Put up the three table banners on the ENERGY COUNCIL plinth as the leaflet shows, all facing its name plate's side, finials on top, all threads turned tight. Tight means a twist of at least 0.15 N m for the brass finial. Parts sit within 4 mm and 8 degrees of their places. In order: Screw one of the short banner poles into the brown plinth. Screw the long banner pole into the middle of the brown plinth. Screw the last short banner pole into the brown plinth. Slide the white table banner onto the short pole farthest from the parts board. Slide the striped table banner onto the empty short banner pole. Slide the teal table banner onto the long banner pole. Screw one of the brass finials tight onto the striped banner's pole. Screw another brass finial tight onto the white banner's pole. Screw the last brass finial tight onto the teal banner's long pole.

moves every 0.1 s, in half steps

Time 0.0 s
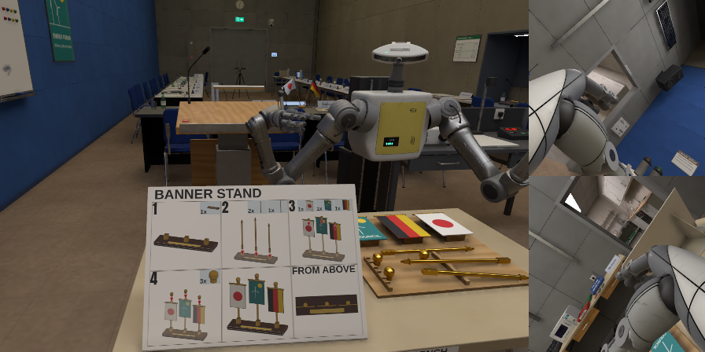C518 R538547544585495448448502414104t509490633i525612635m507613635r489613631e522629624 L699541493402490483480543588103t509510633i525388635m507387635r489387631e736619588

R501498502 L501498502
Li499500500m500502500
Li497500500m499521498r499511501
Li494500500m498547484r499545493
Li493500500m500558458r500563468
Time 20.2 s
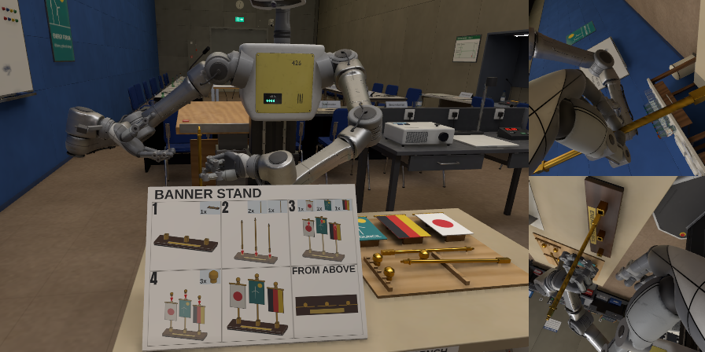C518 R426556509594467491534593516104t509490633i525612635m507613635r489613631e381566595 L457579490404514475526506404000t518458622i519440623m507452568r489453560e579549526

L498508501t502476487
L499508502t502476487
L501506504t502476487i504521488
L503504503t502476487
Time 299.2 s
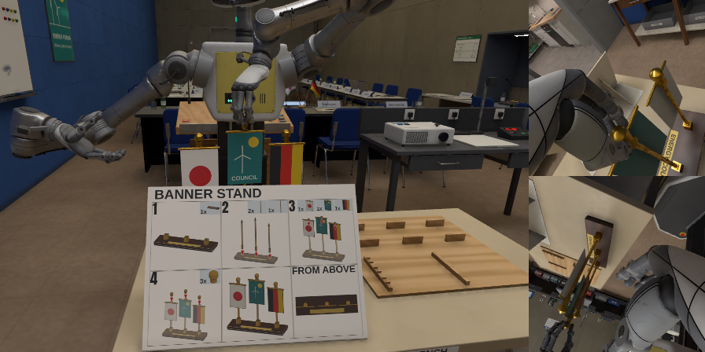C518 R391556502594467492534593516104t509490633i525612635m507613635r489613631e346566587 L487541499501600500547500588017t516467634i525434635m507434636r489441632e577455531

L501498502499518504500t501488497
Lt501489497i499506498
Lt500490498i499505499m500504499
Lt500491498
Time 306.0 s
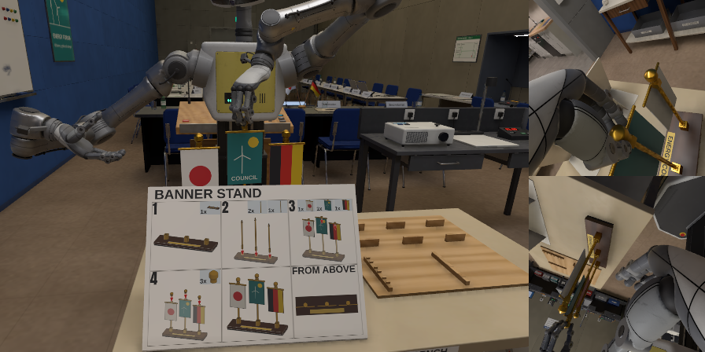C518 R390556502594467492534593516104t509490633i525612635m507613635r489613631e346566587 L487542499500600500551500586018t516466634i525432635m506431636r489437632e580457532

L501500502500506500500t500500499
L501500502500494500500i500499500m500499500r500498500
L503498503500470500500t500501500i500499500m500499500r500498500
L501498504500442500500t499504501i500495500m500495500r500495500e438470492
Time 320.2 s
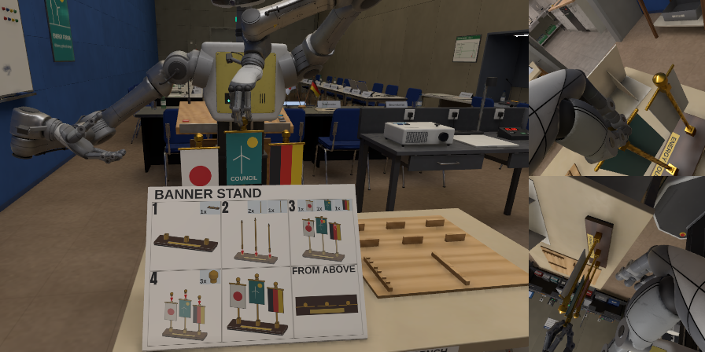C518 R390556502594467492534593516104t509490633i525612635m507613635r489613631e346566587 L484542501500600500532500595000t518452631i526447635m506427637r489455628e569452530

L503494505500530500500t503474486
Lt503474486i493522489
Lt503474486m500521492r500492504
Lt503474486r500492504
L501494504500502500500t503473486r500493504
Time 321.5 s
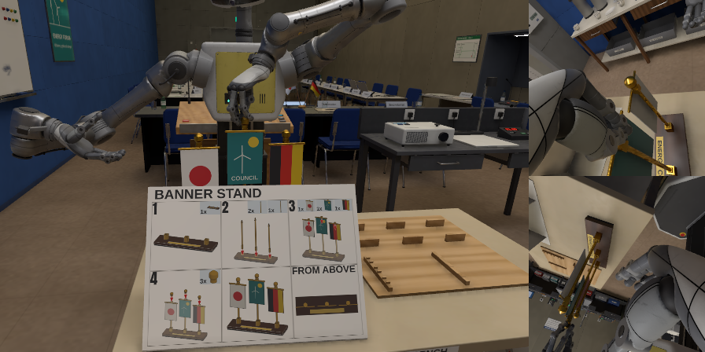C518 R390556502594467492534593516104t509490633i525612635m507613635r489613631e346566587 L485541502499600500571501570000t519450631i527446636m507431637r489461625e585461532

Lt503474486
L501496504t503474485m499519492
Lt502475487i493522490m499516494r500491505
L502498501t501482491i494517492m499515494r499485507
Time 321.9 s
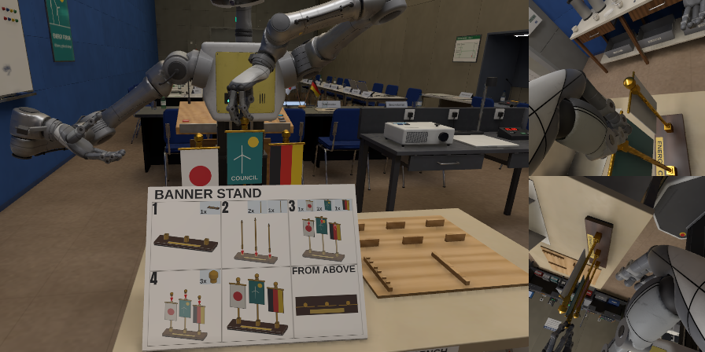C518 R390556502594467492534593516104t509490633i525612635m507613635r489613631e346566587 L485541502499600500572501570000t519450631i526445636m508431637r489461625e585461532

L501498498501502498500t498502499i499500498m499504497r499474508
L500498500501504498500t496520503i500485500m499495498r499469508
L501500502t496522503i499481501m499496498r499466507
L503502503500504500500t497517502i500483500m499502496r500472504
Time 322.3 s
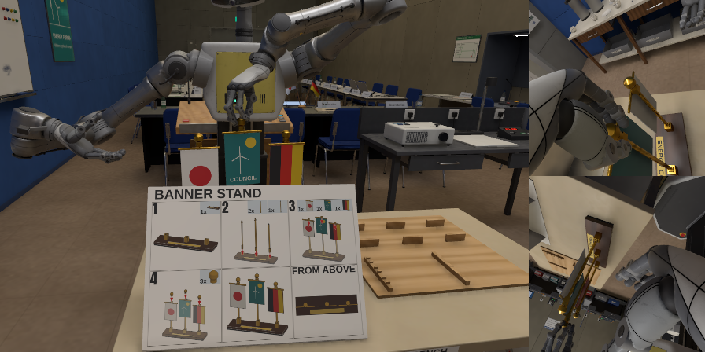C518 R391556502594467492534593516104t509490633i525612635m507613635r489613631e346566587 L485541502500600500573500569029t515470634i526431636m507418638r489446626e585461532

Lt499507500i498491500m499507496r500472505
L498502501500486500500r501482502
L498500499500460500500m500502500r500498501e461464500
L501496498500430500500m500500501r500504500
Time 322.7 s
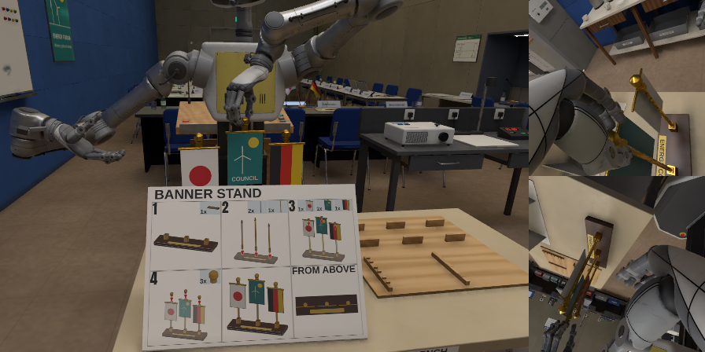C518 R390556502594467492534593516104t509490633i525612635m507613635r489613631e346566587 L485542501499600500559500581031t515473634i524425636m507426634r489421631e581459532

L503496495501404498500
L504496493499392498500
L502498492499390498500r500501500e378466484
L502498492499388498500
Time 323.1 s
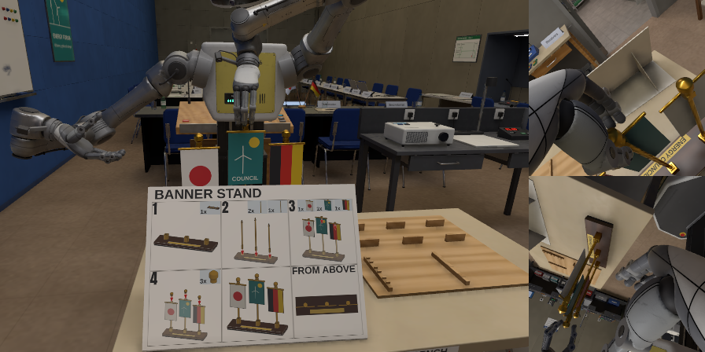C518 R390556502594467492534593516104t509490633i525612635m507613635r489613631e346566587 L485542499499600501486499599032t515473634i524425636m507425635r489424631e562450529

L503498495499388498500
L505498497499388498500
L505500497499390498500
L506500500499406498500e431520486
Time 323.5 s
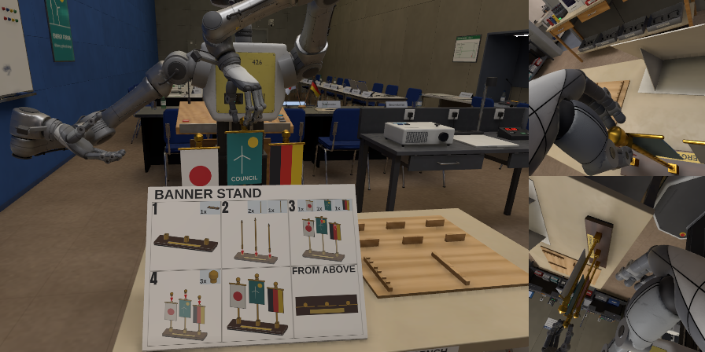C518 R390556502594467492534593516104t509490633i525612635m507613635r489613631e346566587 L485542498499600500419499559032t515473634i524425636m507425635r489425631e542451526

L506500500501430498500
L504498501501460498500
L503498503501484498500
hold
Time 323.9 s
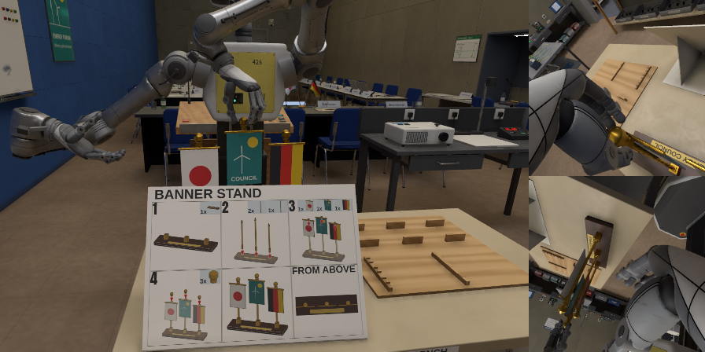C518 R390556502594467492534593516104t509490633i525612635m507613635r489613631e346566587 L486542497500600500407500537032t515473634i524425636m507425635r489425631e536453524

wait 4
L501500502
hold
L504500501
hold
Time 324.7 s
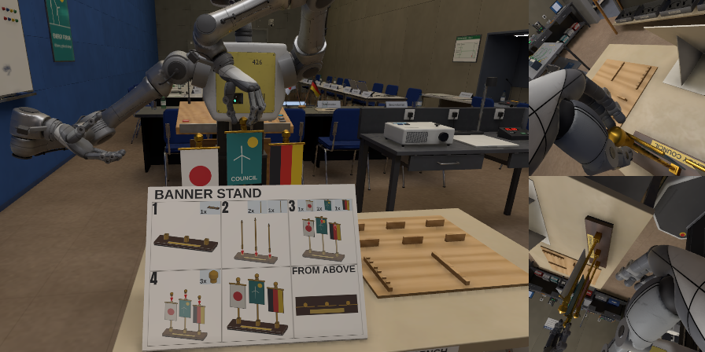C518 R390556502594467492534593516104t509490633i525612635m507613635r489613631e346566587 L486542497500600500407500537032t515473634i524425636m507425635r489425631e536453524

hold
hold
L503498505499502502500
L504498507499504502500t500499500i500503500m500501500r500501500
L505498505500504500500t501496500i500506500m500505500r500505500
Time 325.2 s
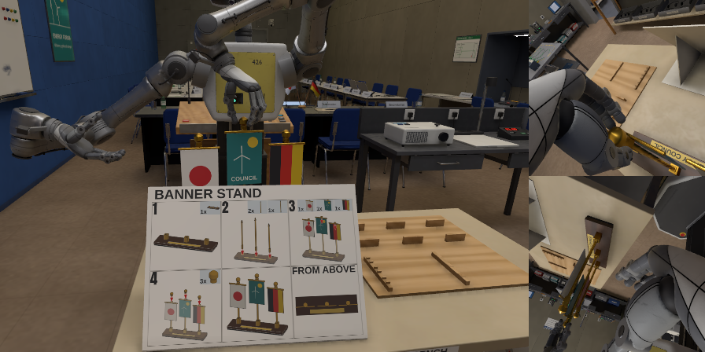C518 R390556502594467492534593516104t509490633i525612635m507613635r489613631e346566587 L486542497500600500407500538031t515473634i524426636m507425635r489425631e537453524

L503498505500504500500
L501498504500504500500t501496500i500506499m500505500r500505500
L501498502500504500500t500497500i500506499m500505500r500505500
L501498502500504500500t500497500i500505500m500505500r500505500
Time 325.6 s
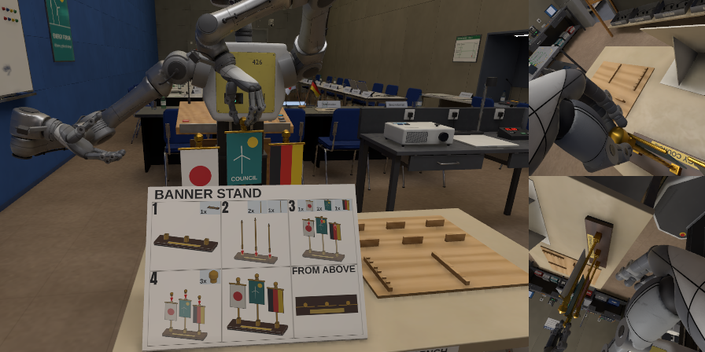C518 R390556502594467492534593516104t509490633i525612635m507613635r489613631e346566587 L486542498500600500409500541020t515469634i524434635m507431635r489431631e537453524

L500498500500504500500t500502500i500504500m500499500r500505500
L500498500500504500500i500504500m500499499r500505500
L498498499500506500500t501493499i500503499m500503499r500505500
L498498499t502479494i499509496m500508498
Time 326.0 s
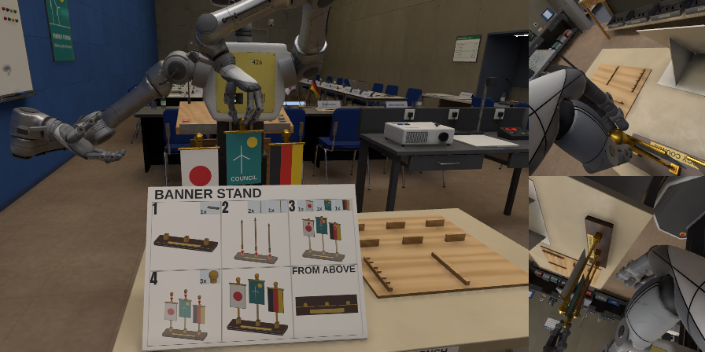C518 R390556502594467492534593516104t509490633i525612635m507613635r489613631e346566587 L486542497500600500410500544018t515470634i524438635m507432635r489438631e537453524

L500498500498504499500t503469489i498514494m500511497
L500498500500504500500t503470488i498514494m499512495
L500498500499504502500t502477492i498510496r500501500
Lt501478492m499514495
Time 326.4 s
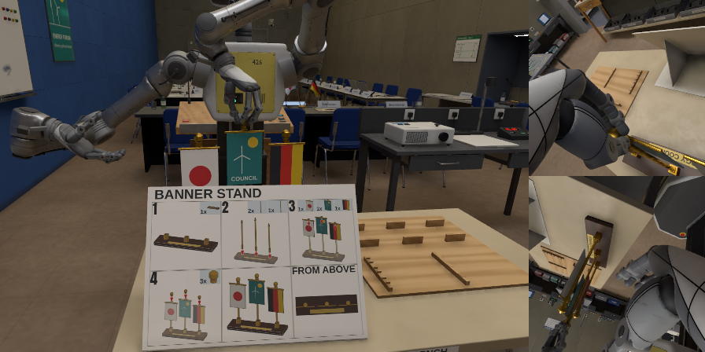C518 R390556502594467492534593516104t509490633i525612635m507613635r489613631e346566587 L485542496500600500411500546005t517460632i523448631m506430636r489439631e537453524

Lt500482493i500501500m500519492r500503500
Lt500481493
Lt500481493r500503499
L501500502500504500500t500480492i500501500m500519492
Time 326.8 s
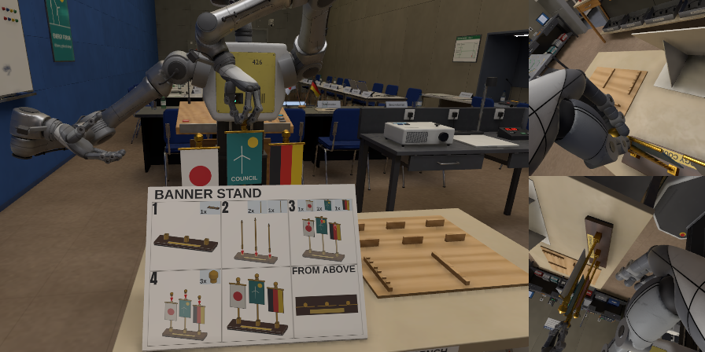C518 R390556502594467492534593516104t509490633i525612635m507613635r489613631e346566587 L485541496500600500412500547006t517461633i524448632m506430636r489441631e537453524

L499500504500518500500t500480492
L498500506500534500500t500478492m500520492r500502500
L498500508500556500500t500475490i499503499m500521491
L497500510499574502500t499479492i499501500e542484512
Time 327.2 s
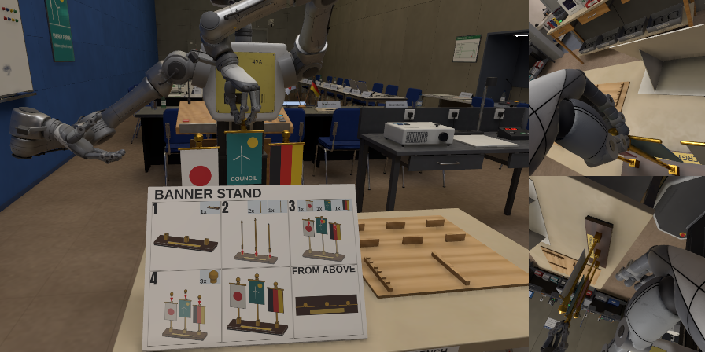C518 R390556502594467492534593516104t509490633i525612635m507613635r489613631e346566587 L484542497500600500430500572003t517458632i524447632m507430636r488443631e540451525

L499500512499582502500t499478490i498508496m499522490
L499498512499584502500t500476489i498511495m498524490r501498500
L501498511499584502500t499476489i498512494m497525489r501497501
L503498511499584502500t499478490m497526488r501495502
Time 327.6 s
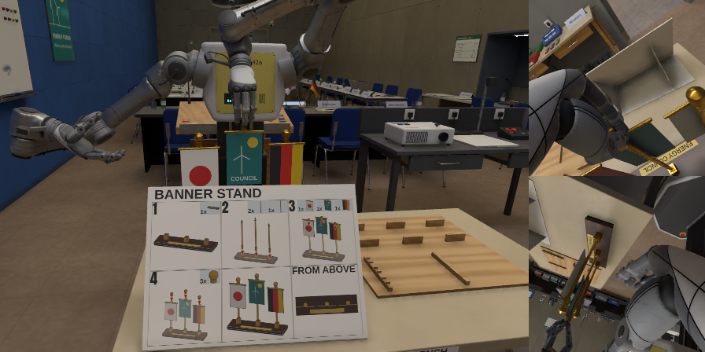C518 R390556502594467492534593516104t509490633i525612635m507613635r489613631e346566587 L484542499500600500483500598000t518453631i522444634m506429637r488449629e554449528

L504496509499568502500t502477488i499514493m499519493r501495502
L504496507499550502500t502478488i500516492e554508508
L503494503499530502500t502478488i499519491m494520493r501495503
Lt501480489
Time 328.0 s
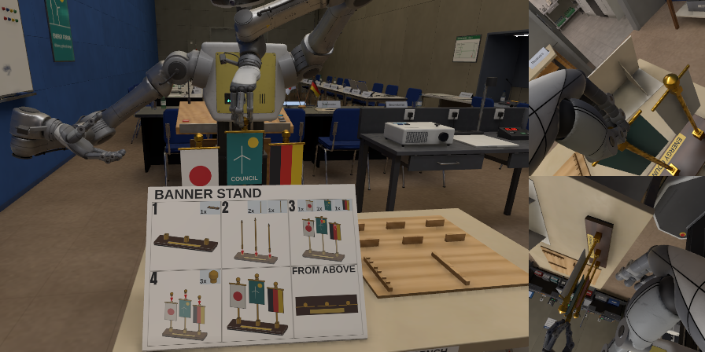C518 R390556502594467492534593516104t509490633i525612635m507613635r489613631e346566587 L484542500500600499513501599000t519448629i528443634m507428638r488451628e564451529

L501494502t501480489m498522492
Lt501480489i492515493m499524491r501495503
Lt502480489i492514494
L500494506501510502500t502480489i493516493r501496503
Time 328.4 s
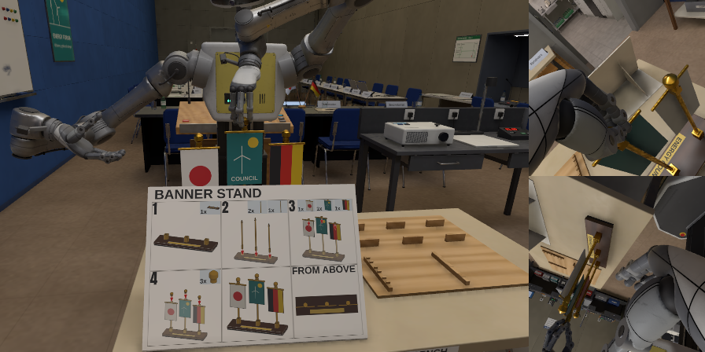C518 R390556502594467492534593516104t509490633i525612635m507613635r489613631e346566587 L484542500500600500514500599000t519447629i529445634m507428639r488451628e565451529

L500494508502518501500t502479488i493519491
L502494507500522500500t502479488m499525490
L502494507499520502500t502479488i496522489r501496503
L501494504499514502500t502479488i493521490
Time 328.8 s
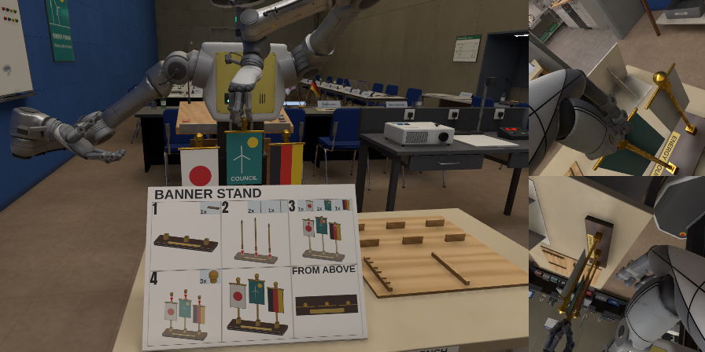C518 R390556502594467492534593516104t509490633i525612635m507613635r489613631e346566587 L484542501501600500527500596000t520446629i528444635m510429639r488452628e568452530

Lt502479489m496524490r501496503
L501494502t502479489r501496503
Lt502479488i493522490m497525489
Lt501482490i493521491m499525489
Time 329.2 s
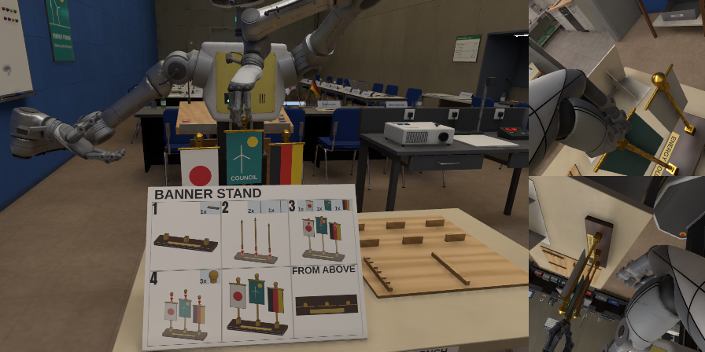C518 R390556502594467492534593516104t509490633i525612635m507613635r489613631e346566587 L484542501501600500529500596000t520445630i526441636m508429640r488452629e569452530

Lt500489494i494518493m499523491
Lt500489494m498518493
Lt499496497i498514494m498516494r500492503
Lt496514502i502497499m498505494r499481504
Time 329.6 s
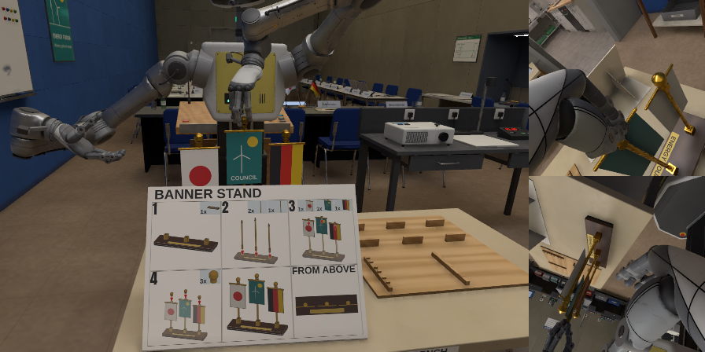C518 R390556502594467492534593516104t509490633i525612635m507613635r489613631e346566587 L484542501500600500528500596000t520446629i525440637m508429640r488452628e569452530

Lt495529505i501485499m499494497r500473503
Lt494532506i500484500m499491498r500472504
Lt495527502i500486499m499494497r500477501
Lt498510500m499497497r502491499
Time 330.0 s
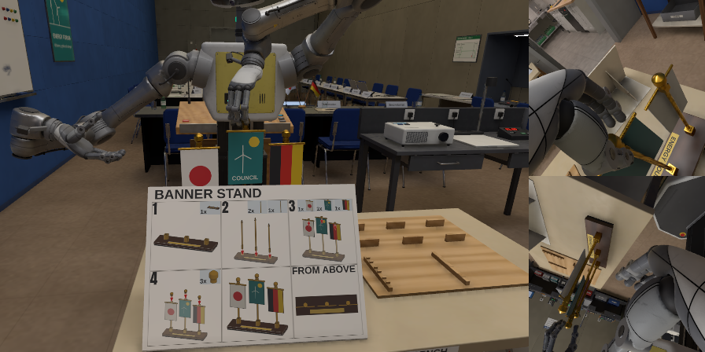C518 R390556502594467492534593516104t509490633i525612635m507613635r489613631e346566587 L484542501500600500529500596041t514479634i525423636m507420636r487421632e570452530

Lt500501499m500500498
Lm500501500r501501500
hold
hold
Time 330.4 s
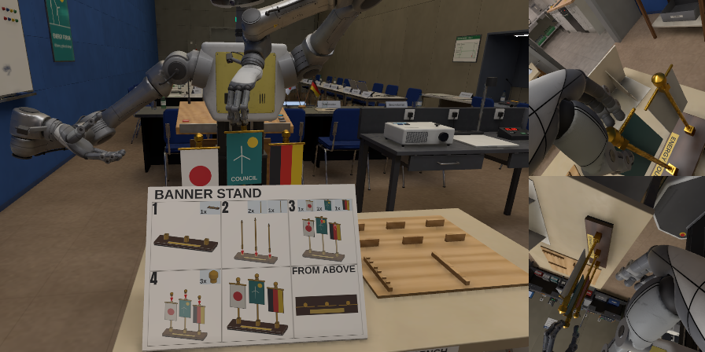C518 R390556502594467492534593516104t509490633i525612635m507613635r489613631e346566587 L484542501500600500529500596040t514478634i525422635m506421635r489421631e570452530

hold
hold
hold
hold
hold
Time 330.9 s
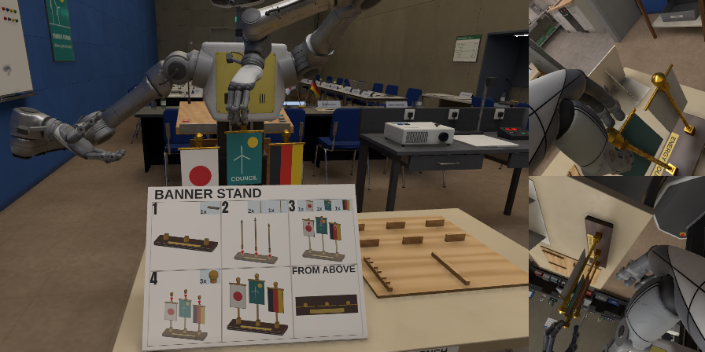C518 R390556502594467492534593516104t509490633i525612635m507613635r489613631e346566587 L484542501500600500529500596040t514478634i525422635m506421636r489421631e570452530

hold
hold
L501464502i500499501m500499500r500499500
L496432501
L475432493i500499500
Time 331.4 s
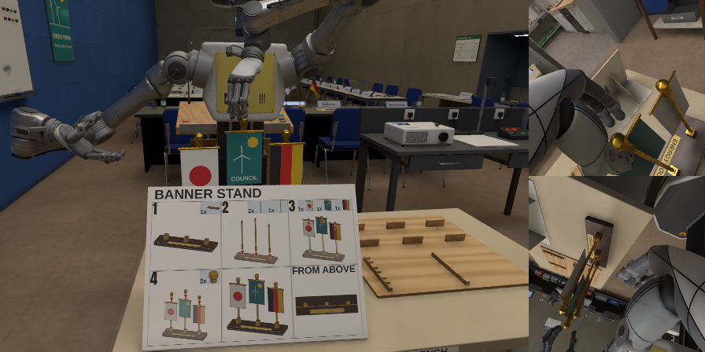C518 R390556502594467492534593516104t509490633i525612635m507613635r489613631e346566587 L483535500500600500529500596041t514478634i525420636m506420636r489420631e571449533

L451452483
L423478469e430500477
L409494463e413508470
L414512466499500502500e415518469
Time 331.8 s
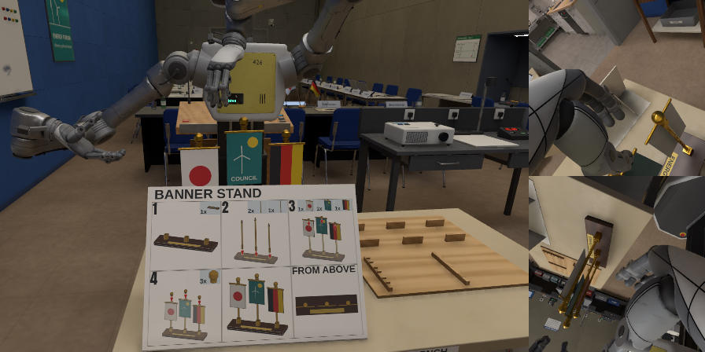C518 R390556502594467492534593516104t509490633i525612635m507613635r489613631e346566587 L469529494501600500529499596041t514478634i525420635m506420636r489420631e558448529

L431526473e427526470
L457546484e445532473
L477562494e461536475
L492574498e471540476
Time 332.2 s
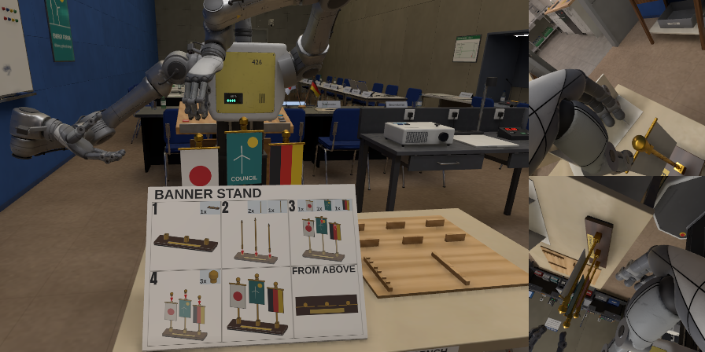C518 R390556502594467492534593516104t509490633i525612635m507613635r489613631e346566587 L457538490500600501529499596041t514478634i525420635m506420636r489420631e546454524

L500576500e477540477
L501558502e484532483
L503536503e486520490
L501514504
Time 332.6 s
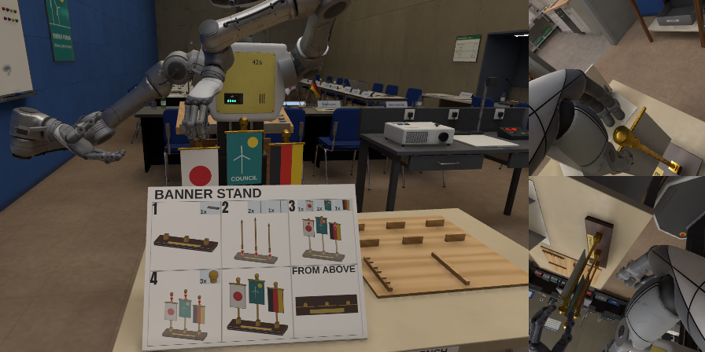C518 R390556502594467492534593516104t509490633i525612635m507613635r489613631e346566587 L457550489500600500529500596041t514478634i525420635m506420636r489420631e543460520

hold
L503498505
Li500501500m500502500r500502500
Lt501496501i500505500m500506500r500505500
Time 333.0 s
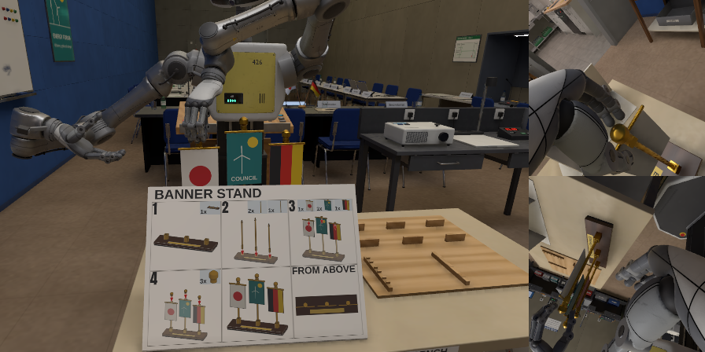C518 R390556502594467492534593516104t509490633i525612635m507613635r489613631e346566587 L457551490500600500529500596041t514478634i525420635m506420636r489421631e542460520

Lt501493501i500508500m500509500r500508500
Lt502490501i500510500m500510500r500510500
Lt502490500m500506500r500505500
Lt501495500i500505500m500505500r500505500
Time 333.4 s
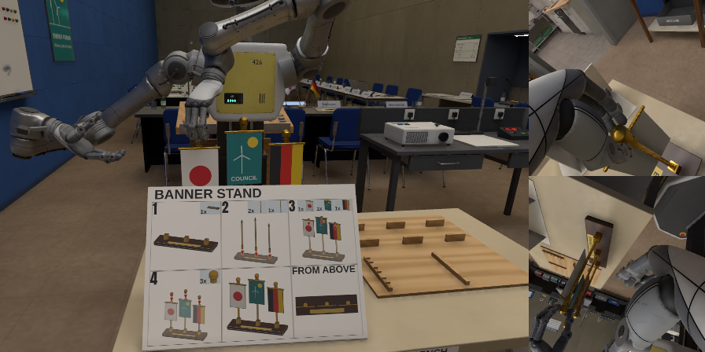C518 R390556502594467492534593516104t509490633i525612635m507613635r489613631e346566587 L457551490500600500529500596021t515468635i525431635m506431636r489431631e542460520

Lt500499500i499501500m500501500r500503500
Lt500493498i499504499m500503499r500506500
Lt501486495i499506498m500503498r500504500
Lt501483494i499508497m500505498
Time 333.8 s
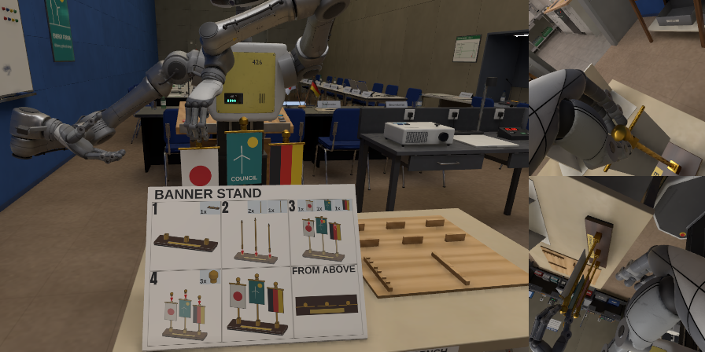C518 R390556502594467492534593516104t509490633i525612635m507613635r489613631e346566587 L457551490500600500529500596018t516466634i525432635m506432636r489436631e542460520

Lt501485495i499509497m500505498
L500498508t501485495i499510497m500507498r500502500
L499500512t501485496
L498500514t501485495r500501500
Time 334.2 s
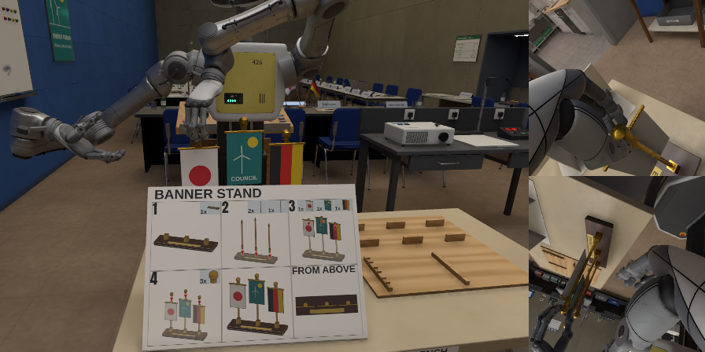C518 R390556502594467492534593516104t509490633i525612635m507613635r489613631e346566587 L457552491500600500529500596016t516465634i525432635m507433635r489438631e542460520

L499500512t501485495
L500500508500498500500t501484495
Lt501484495
L502500499500498500500t501484495
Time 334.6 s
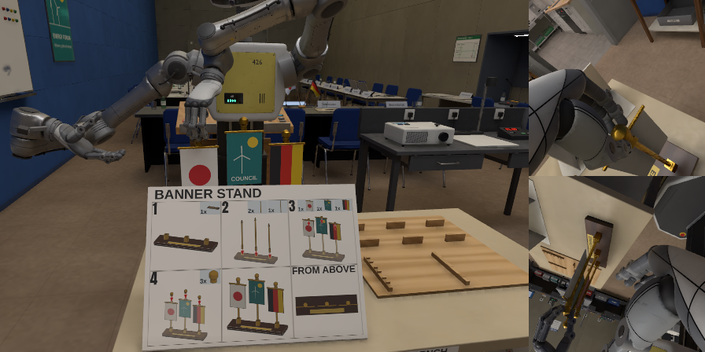C518 R390556502594467492534593516104t509490633i525612635m507613635r489613631e346566587 L456552492500600500528500596016t516465634i525432635m507433635r489438631e541460520

L503500495t501484495
Lt501484495
L504500501500502500500t500488496i499507498m500504498
Lt500496499i500502499m500501499
